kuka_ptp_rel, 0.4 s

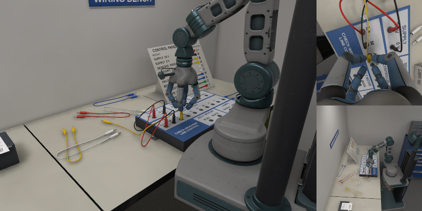R joints 85 -84 -2 134 0 48 71, 337 -170 929, 0 0 -100, 31 -95 0, 28, tips 0 -23 158, 23 0 157, 0 24 158, -23 0 157. Torso joints 579. Base. Camera -93 601 1317, 53 -75 -41, -82 -58 0

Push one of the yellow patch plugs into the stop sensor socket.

PTP_REL {A1 -1.42, A2 0.15, A3 -4.28, A4 -4.06, A5 -0.32, A6 6.28, A7 -4.27}
GRIP(20.7)
SET_thumb({thumb_x 0.0, thumb_y 1.6, thumb_z 0.0})
SET_index({index_x -2.1, index_y 0.0, index_z 0.0})
SET_middle({middle_x 0.0, middle_y -2.2, middle_z 0.0})
SET_ring({ring_x 3.1, ring_y 0.0, ring_z 0.0})
